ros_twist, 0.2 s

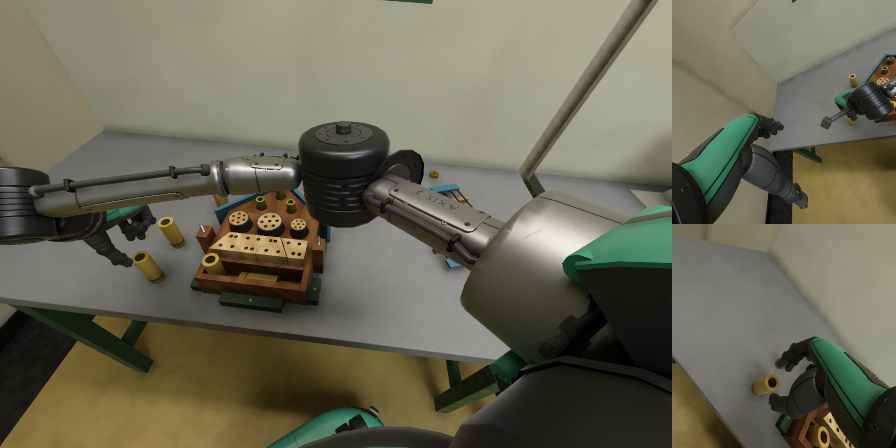R 531 133 108, 0 0 -100, 97 -24 0, 44, tips 15 18 124, 24 76 125, 6 76 126, -10 40 66, -21 39 60. L 410 331 396, 0 0 -100, -99 16 0, 96, tips 15 12 123, 21 -106 124, 4 -106 125, -13 -107 122, -28 -104 102. Base. Head -28 43. Camera 114 -38 504, 58 -34 -74, -46 -88 5

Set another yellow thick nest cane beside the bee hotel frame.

right_twist: {linear: {x: 0.003, y: -0.005, z: -0.057}, angular: {x: 0.04, y: -0.02, z: 0.00}}
right_gripper: {position: 0.035}
right_thumb: {thumb_x: -0.001, thumb_y: 0.035, thumb_z: 0.001}
right_index: {index_x: 0.001, index_y: -0.019, index_z: -0.003}
right_middle: {middle_x: 0.000, middle_y: -0.016, middle_z: -0.002}
right_ring: {ring_x: 0.000, ring_y: 0.000, ring_z: -0.010}
right_little: {little_x: -0.001, little_y: 0.000, little_z: -0.011}
left_twist: {linear: {x: 0.000, y: 0.000, z: 0.000}, angular: {x: 0.00, y: 0.00, z: 0.00}}
left_gripper: {position: 0.096}
left_thumb: {thumb_x: 0.000, thumb_y: 0.000, thumb_z: 0.000}
left_index: {index_x: 0.000, index_y: 0.000, index_z: 0.000}
left_middle: {middle_x: 0.000, middle_y: 0.000, middle_z: 0.000}
left_ring: {ring_x: 0.000, ring_y: 0.000, ring_z: 0.000}
left_little: {little_x: 0.000, little_y: 0.000, little_z: 0.000}
cmd_vel: {linear: {x: 0.000, y: 0.000}, angular: {z: 0.00}}
head: {pan: 0.00, tilt: 0.00}
